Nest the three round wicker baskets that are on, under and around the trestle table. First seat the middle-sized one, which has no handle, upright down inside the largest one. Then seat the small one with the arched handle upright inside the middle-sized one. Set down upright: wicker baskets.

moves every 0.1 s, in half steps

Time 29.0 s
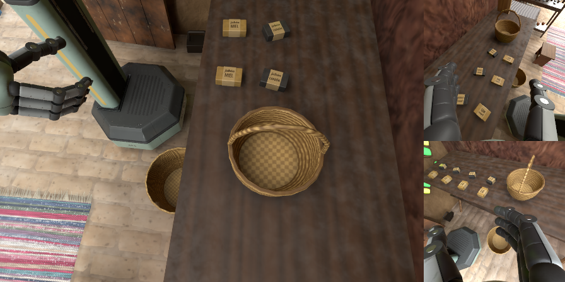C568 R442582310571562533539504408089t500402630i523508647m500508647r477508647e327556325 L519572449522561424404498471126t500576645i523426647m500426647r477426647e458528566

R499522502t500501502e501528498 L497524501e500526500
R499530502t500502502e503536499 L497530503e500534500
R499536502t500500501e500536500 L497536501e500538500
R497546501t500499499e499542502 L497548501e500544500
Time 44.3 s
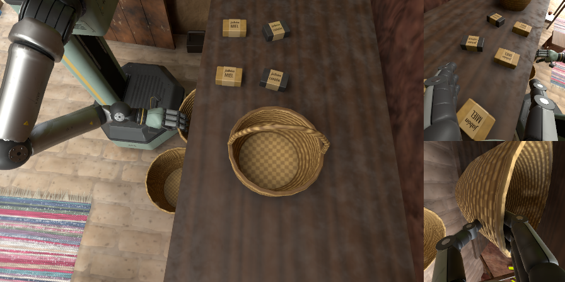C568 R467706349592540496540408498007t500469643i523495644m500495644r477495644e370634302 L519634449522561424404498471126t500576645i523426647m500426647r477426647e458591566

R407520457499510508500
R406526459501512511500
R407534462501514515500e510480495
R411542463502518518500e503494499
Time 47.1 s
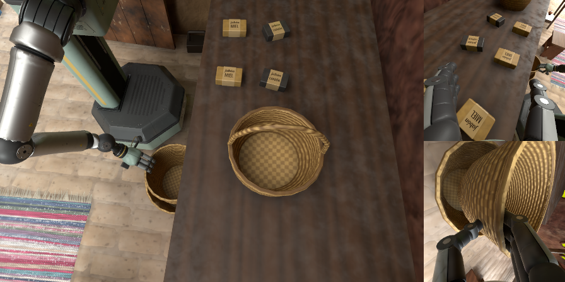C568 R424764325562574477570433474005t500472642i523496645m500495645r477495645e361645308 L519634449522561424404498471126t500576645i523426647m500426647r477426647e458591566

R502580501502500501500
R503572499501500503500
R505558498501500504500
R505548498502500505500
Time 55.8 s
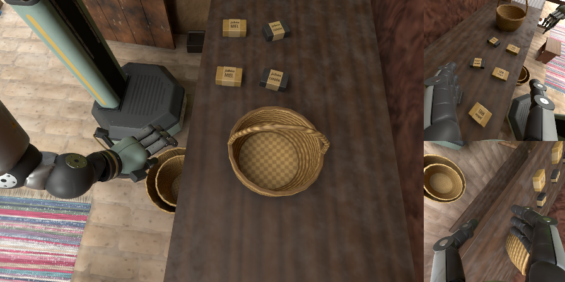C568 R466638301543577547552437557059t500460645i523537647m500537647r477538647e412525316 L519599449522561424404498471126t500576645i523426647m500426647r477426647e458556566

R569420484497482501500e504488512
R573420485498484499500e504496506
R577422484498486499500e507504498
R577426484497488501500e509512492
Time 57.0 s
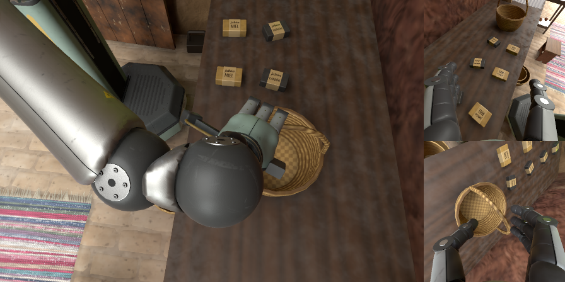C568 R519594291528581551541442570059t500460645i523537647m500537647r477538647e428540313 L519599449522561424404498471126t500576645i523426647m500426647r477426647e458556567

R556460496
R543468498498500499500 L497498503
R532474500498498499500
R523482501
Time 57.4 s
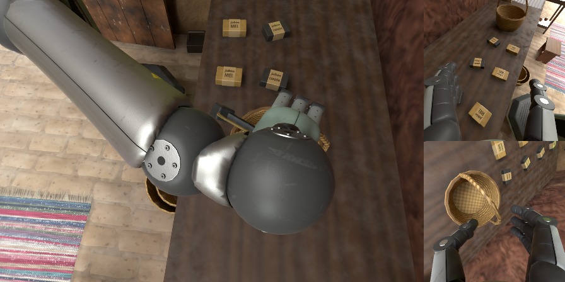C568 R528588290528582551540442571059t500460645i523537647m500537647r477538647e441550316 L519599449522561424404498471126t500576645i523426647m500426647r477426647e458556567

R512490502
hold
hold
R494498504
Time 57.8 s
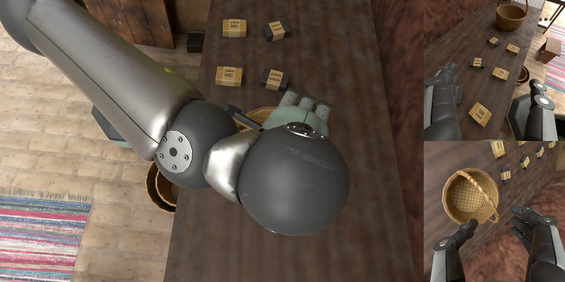C568 R529588290528582550540442571059t500460645i523537647m500537647r477538647e445553318 L519599449522561424404498471126t500576645i523426647m500426647r477426647e458556567

hold
hold
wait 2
R494498504
R494496506
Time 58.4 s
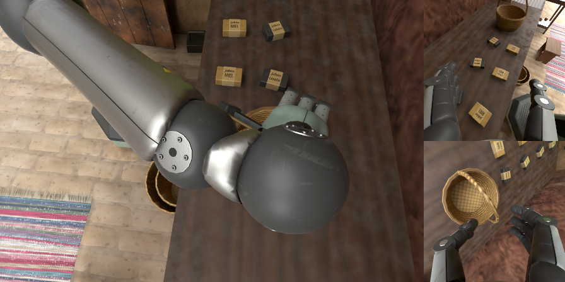C568 R529588290528582550540442571059t500460645i523537647m500537647r477538647e444553318 L519599449522561424404498471126t500576645i523426647m500426647r477426647e458556567

hold
R494498504
hold
hold
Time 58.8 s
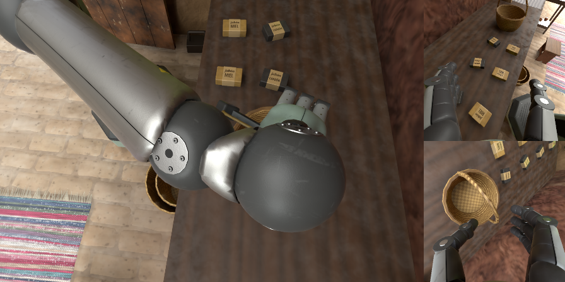C568 R529588290528582550540442571059t500460645i523537647m500537647r477538647e443552318 L519599449522561424404498471126t500576645i523426647m500426647r477426647e458556567

R504514514t500503500i500497500m500497500r500497500
R511532523t500505500i500495500m500495500r500495500e497488503
R516544529i500495500m500495500r500495500
R519546532t500505500i500495500m500495500r500495500
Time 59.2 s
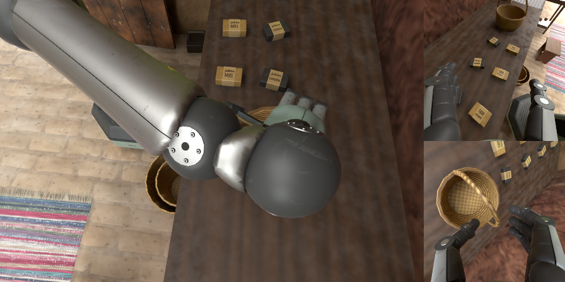C568 R532594294528582551540442571052t500464645i523534647m500534647r477534647e442549318 L519599449522561424404498471126t500576645i523426647m500426647r477426647e458556567

R517546529t500505500i500494500m500495500r500495500
R517546529t500505500i500494500m500495500r500495500
R513538524t500505500i500494500m500495500r500495500
R509528518t500505500i500494500m500495500r500494500
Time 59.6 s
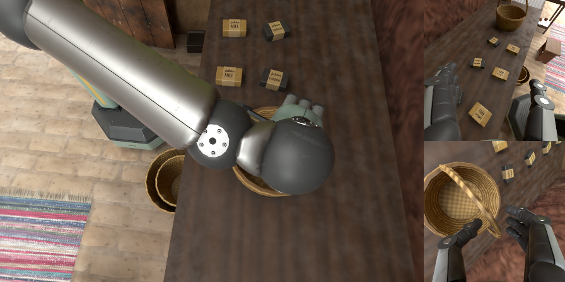C568 R536604300528582551540442571042t500469645i523527647m500528647r477528647e443550318 L519599449522561424404498471126t500576645i523426647m500426647r477426647e458556567

R502514511t500505500i500494500m500495500r500494500
Rt500505500i500494500m500495500r500494500
Rt500505500i500494500m500495500r500494500
R497498503t500505500i500494500m500495500r500494500
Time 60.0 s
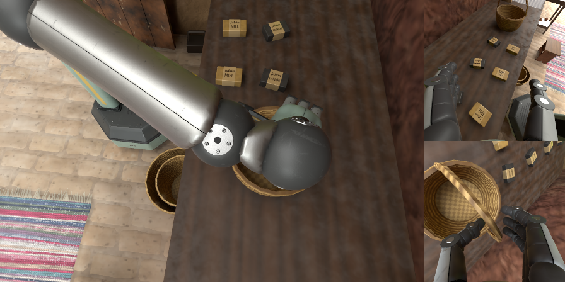C568 R537606301528582550540442571030t500474645i523520647m500522647r477521647e444550319 L519599449522561424404498471126t500576645i523426647m500426647r477426647e458556567

Rt500505500i500494500m500495500r500494500
Rt500505500i500494500m500495500r500494500
Rt500505500i500494500m500495500r500494500
Rt500505500i500494500m500495500r500494500
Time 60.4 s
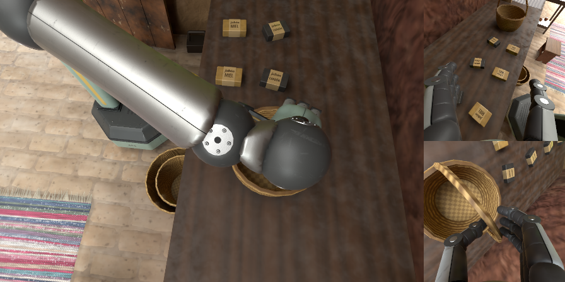C568 R537606301528582550540442571019t500480645i523513647m500516647r477514647e444550319 L519599449522561424404498471126t500576645i523426647m500426647r477426647e458556567

Rt500505500i500494500m500495500r500494500
Rt500505500i500493499m500495500r500494499
Rt500505500m500495500r500500499
R497494501t500505500m500495500r500501499
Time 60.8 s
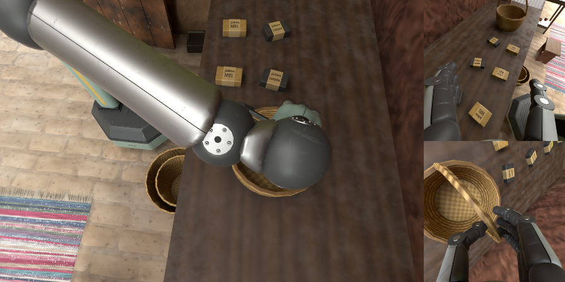C568 R537606301528582550540442571009t500485645i523506647m500511647r477510647e444550319 L519599449522561424404498471126t500576645i523426647m500426647r477426647e458556567

R493480502t500505500m500495500
R490464503t500505500i500499500m500495500
R488456504t500503500
R488452504t500509496i500496499m500496498r500496499
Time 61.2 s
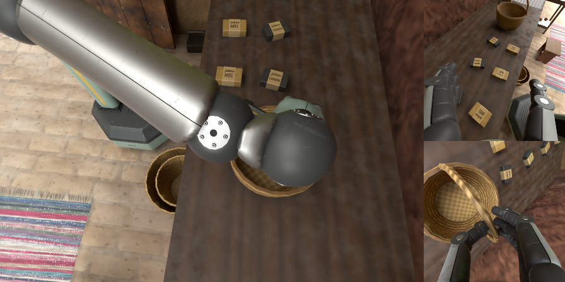C568 R536601301528582551540442571000t500488646i523504646m500505647r477512647e442547319 L519599449522561424404498471126t500576645i523426647m500426647r477426647e458556567

R489454502t500516491i500492496m500493496r500491497
R490462503t500522487i500490495m500490494r500488495
R494478504
R497492503t500518490m500488495
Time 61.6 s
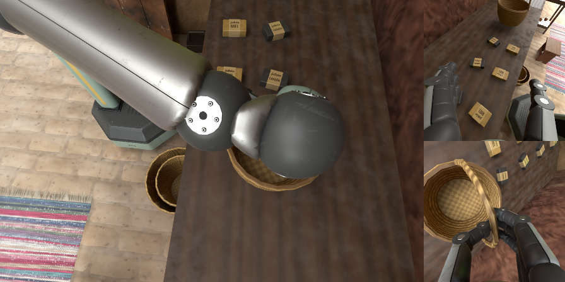C568 R534594301528582550540442571000t500495642i523496643m500507646r477502643e441544319 L519599449522561424404498471126t500576645i523426647m500426647r477426647e458556567

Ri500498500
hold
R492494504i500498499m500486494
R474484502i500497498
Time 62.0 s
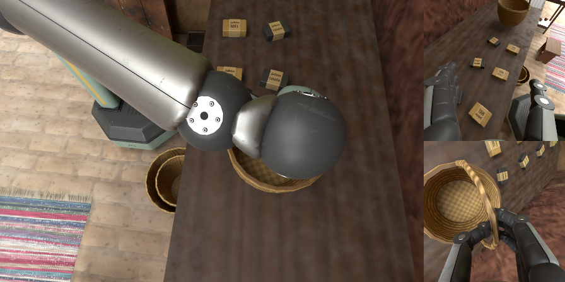C568 R534594301528582551540442571000t500496642i523496643m500508647r477501642e441544319 L519599449522561424404498471126t500576645i523426647m500426647r477426647e458556567

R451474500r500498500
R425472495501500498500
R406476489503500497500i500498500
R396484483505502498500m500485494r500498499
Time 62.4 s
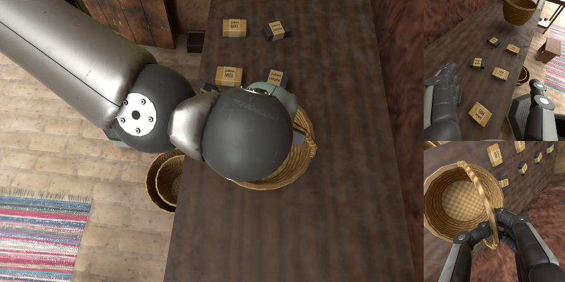C568 R520589300530581551539441570000t500496642i523495643m500508647r477501643e426532317 L519599449522561424404498471126t500576645i523426647m500426647r477426647e458556567

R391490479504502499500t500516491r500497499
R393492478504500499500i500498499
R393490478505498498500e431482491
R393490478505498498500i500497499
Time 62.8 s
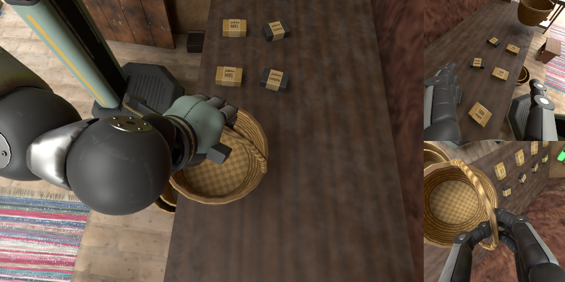C568 R497588295532578554539437568000t500497642i523495643m500508647r477499643e407525314 L519599449522561424404498471126t500576645i523426647m500426647r477426647e458556567

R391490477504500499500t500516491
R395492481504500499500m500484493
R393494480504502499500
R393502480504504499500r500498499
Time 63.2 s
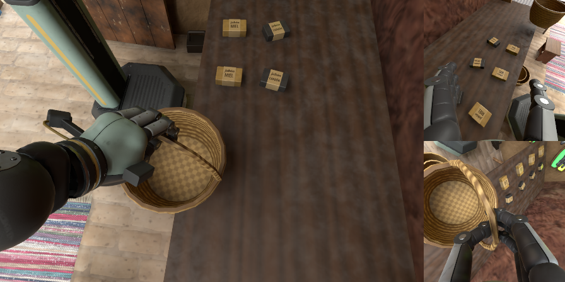C568 R474587290534575557538434565000t500497642i523494643m500508647r477499643e390522315 L519599449522561424404498471126t500576645i523426647m500426647r477426647e458556567

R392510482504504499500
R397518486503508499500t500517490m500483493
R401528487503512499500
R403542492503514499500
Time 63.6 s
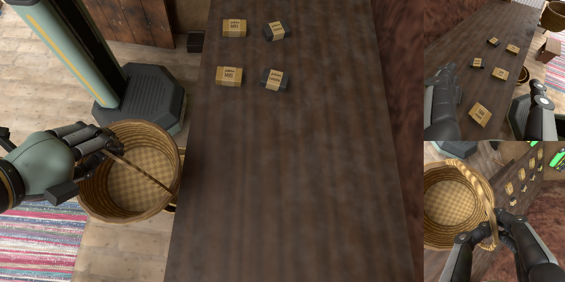C568 R452592286539573556541431560000t500497642i523493643m500508647r477498642e376520318 L519599449522561424404498471126t500576645i523426647m500426647r477426647e458556567

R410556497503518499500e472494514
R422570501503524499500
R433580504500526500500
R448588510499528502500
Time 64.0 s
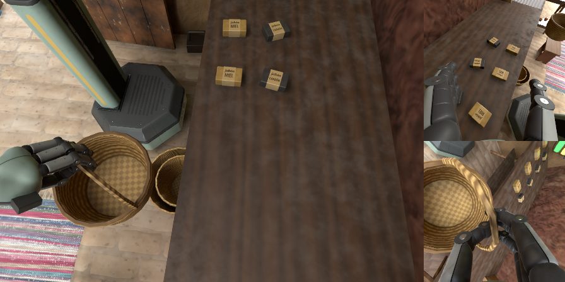C568 R435607285549571550550430551000t500497642i523493643m500509647r477498642e371519321 L519599449522561424404498471126t500576645i523426647m500426647r477426647e458556566

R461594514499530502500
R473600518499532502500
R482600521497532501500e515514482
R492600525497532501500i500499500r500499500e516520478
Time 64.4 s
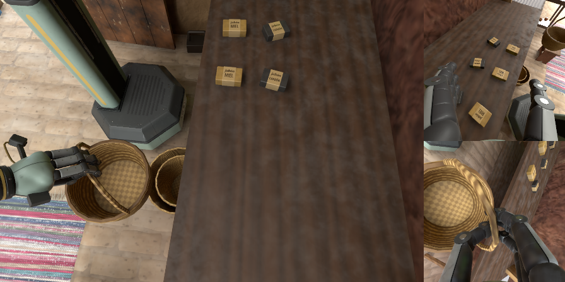C568 R429630289559571537561430538000t500497642i523493643m500509647r477498642e372521318 L519599449522561424404498471126t500576645i523426647m500426647r477426647e458556566

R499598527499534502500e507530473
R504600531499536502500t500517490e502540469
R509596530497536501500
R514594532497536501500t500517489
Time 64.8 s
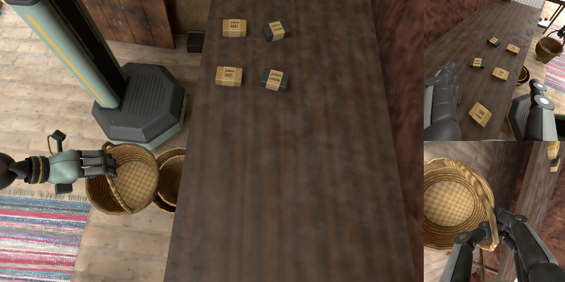C568 R430653294567572520569430521000t500497642i523493643m500509648r477498643e373530312 L519599449522561424404498471126t500576645i523426647m500426647r477426647e458556566

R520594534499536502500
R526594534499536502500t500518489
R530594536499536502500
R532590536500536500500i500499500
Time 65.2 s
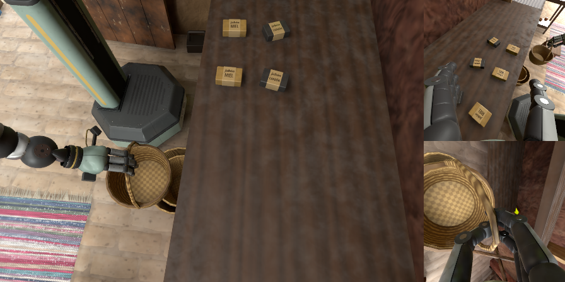C568 R436674301569573502573431501000t500498642i523493643m500509648r477498643e373547303 L519599449522561424404498471126t500576645i523426647m500426647r477426647e458556566

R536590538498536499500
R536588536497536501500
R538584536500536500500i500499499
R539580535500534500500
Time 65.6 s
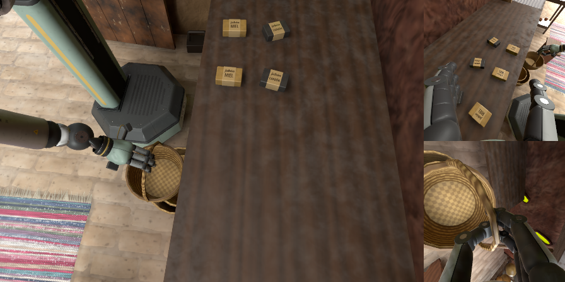C568 R444695308567572483570431482000t500498642i523494644m500509648r477498643e378572297 L519599449522561424404498471126t500576645i523426647m500426647r477426647e458556566

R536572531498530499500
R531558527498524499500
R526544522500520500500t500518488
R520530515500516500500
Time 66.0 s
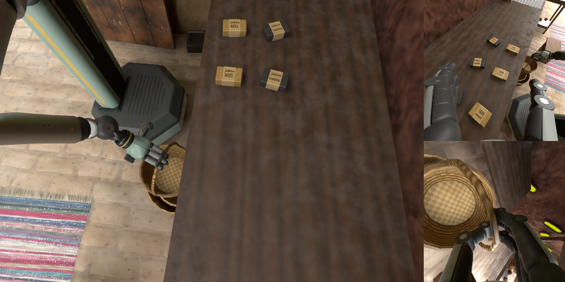C568 R451709314563572471565431469000t500498642i523494643m500509648r477498643e385592297 L519599449522561424404498471126t500576645i523426647m500426647r477426647e458556566

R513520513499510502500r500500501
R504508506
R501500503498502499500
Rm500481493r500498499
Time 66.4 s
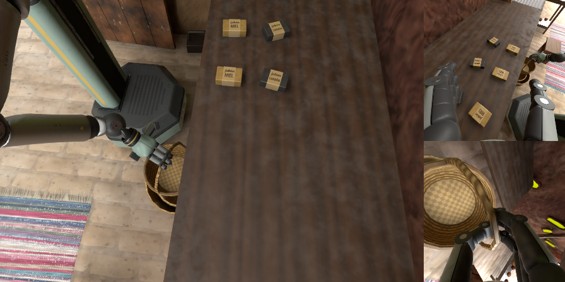C568 R453712315561572467564431466000t500498642i523494643m500509648r477499644e386597298 L519599449522561424404498471126t500576645i523426647m500426647r477426647e458556566

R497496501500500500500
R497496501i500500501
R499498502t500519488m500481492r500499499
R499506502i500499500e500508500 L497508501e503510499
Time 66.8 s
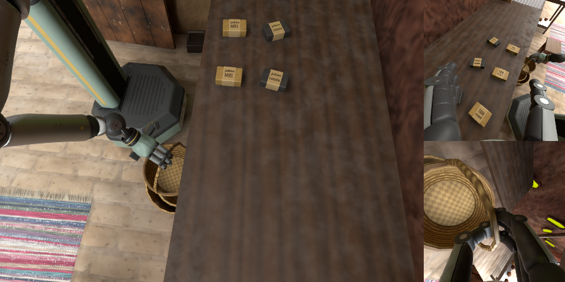C568 R453712315561572467564431466000t500498642i523495645m500509649r477498643e386597298 L519599449522561424404498471126t500576645i523426647m500426647r477426647e458556567

R499520502i500498499e500522500 L497522501e503526499
R499536502i500497498e502538501 L499538502e503538499
R497546501e502546501 L499548502e502542501
R497544501t500518488i500499499e502546501 L497546501e502542501
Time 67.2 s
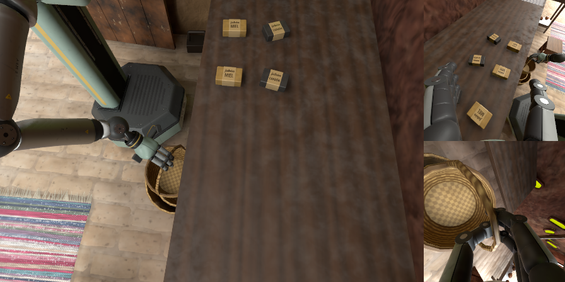C568 R453720315561572468564431466000t500499642i523494644m500509649r477498643e387605299 L519607449522561424404498471126t500576645i523426647m500426647r477426647e458563566

R498538499e500540500 L497538501e500542500
R498538499e500540500 L499538502e500542500
R499538502e500540500 L499540502e501542498
R499538502i500499500e500540500 L497542501e501542498
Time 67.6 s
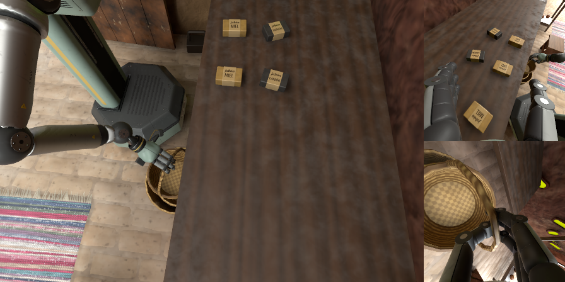C568 R453729315561572468564431466000t500499642i523494644m500509649r477498643e387614299 L519616449522561424404498471126t500576645i523426647m500426647r477426647e458572566

R499530502e499534497 L497532501e500540500
R498516499r500500501e497520497 L497518501e500528500
hold
Rt500519487
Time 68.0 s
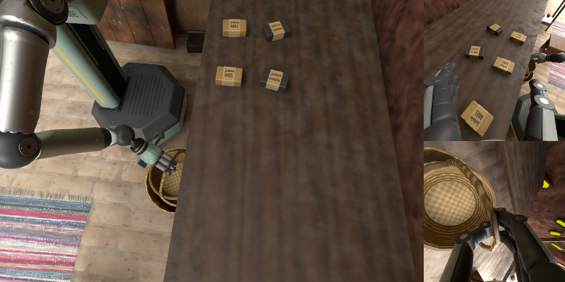C568 R453734315561572467564431466000t500499642i523494644m500509649r477499644e386619298 L519621449522561424404498471126t500576645i523426647m500426647r477426647e458578566

Rr500499499
Rr500498498
hold
R499510502r500500499
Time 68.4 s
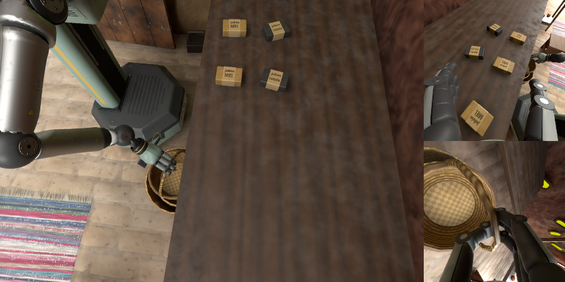C568 R453734315561572467564431466000t500499642i523494644m500509649r477498643e386619298 L519621449522561424404498471126t500576645i523426647m500426647r477426647e458578566

R500532500500498500500r500501500
R500554500502498501500
R501568498503498503500 L499498502
R500576500502498505500r500499500
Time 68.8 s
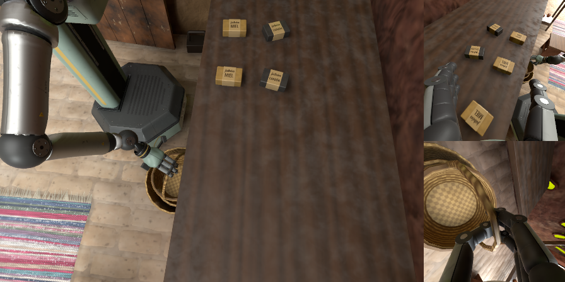C568 R454745315561573469565432466000t500500642i523494644m500510649r477499643e389627301 L519621449522561424404498471126t500576645i523426647m500426647r477426647e458578566

R498576499502500507500
R497570501
R497560501502500505500
R499556502
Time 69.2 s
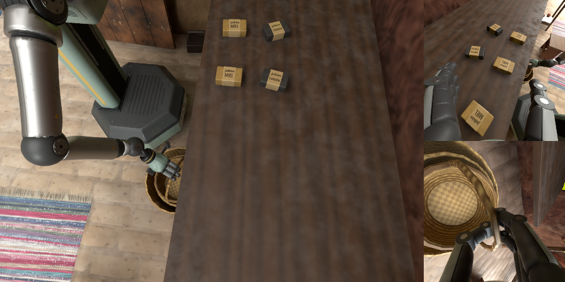C568 R454761315558576471568435465000t500500641i523494644m500510649r477499643e392638305 L519621449522561424404498471126t500576645i523426647m500426647r477426647e458578566

R500550500501500503500e518538521
R497550503501500503500
R497548501
R497550501501500503500
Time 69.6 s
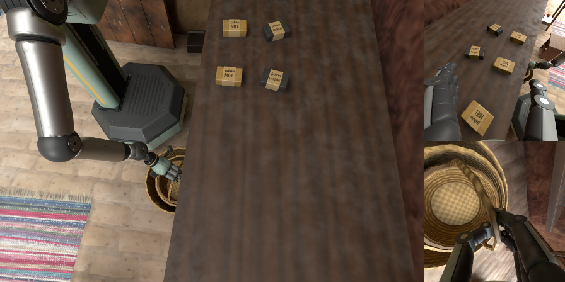C568 R453773315557577471569436465000t500500641i523494644m500510649r477499643e394647310 L519621449522561424404498471126t500576645i523426647m500426647r477426647e458578566

R500550500i500495496
R498550499
R497550501499500502500i500496497r500499500
R499548502501500503500i500499500
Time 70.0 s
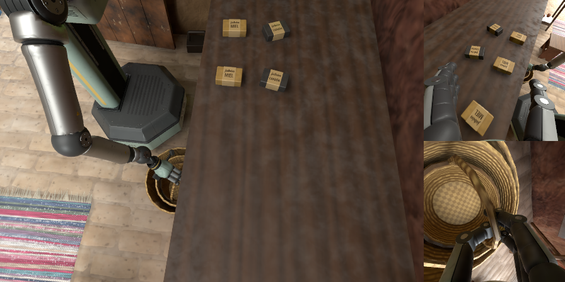C568 R453785315556578472569437465000t500501641i523491642m500510649r477499644e396656317 L519621449522561424404498471126t500576645i523426647m500426647r477426647e458578566

R499550502r500498499e517540537
R498550499501500503500
R500550500i500498499
R500550500499502502500
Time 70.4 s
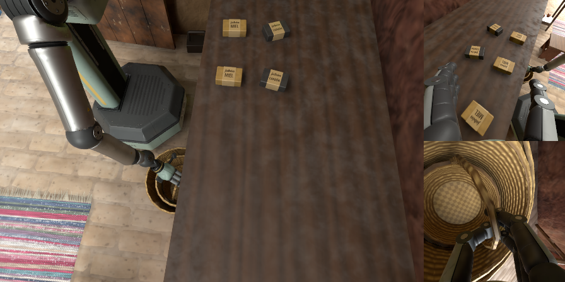C568 R454797315555579473570438464000t500501641i523492643m500510649r477498643e399665327 L519621449522561424404498471126t500576645i523426647m500426647r477426647e458578566

R499550502
R497544501499500502500
R498534499501500503500
R497524501t500512493i500497498r500497498
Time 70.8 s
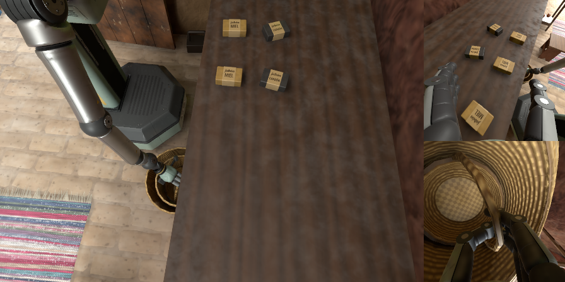C568 R454806315554580473571439463000t500503640i523492642m500511649r477498643e401675341 L519621449522561424404498471126t500576645i523426647m500426647r477426647e458578566

R497512501m500479491
hold
R497500501
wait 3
Rt500509493i500501500m500483492r500501500
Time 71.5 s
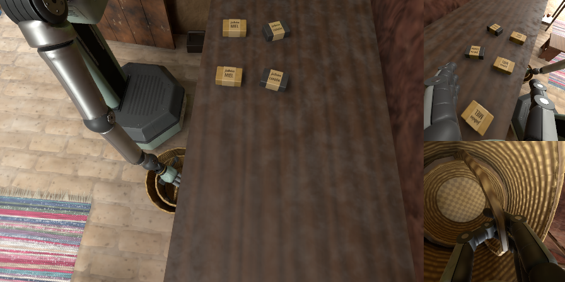C568 R453808315554580473571440463000t500502640i523490641m500511649r477496642e401676344 L519621449522561424404498471126t500576645i523426647m500426647r477426647e458578566

Rt500493500i500515505m500498498r500512504
Rt500471504i500536507m500520499r500534506
Rt500459504i500547504m500536499r500538504
Rt500465504i500537501m500530499r500530502
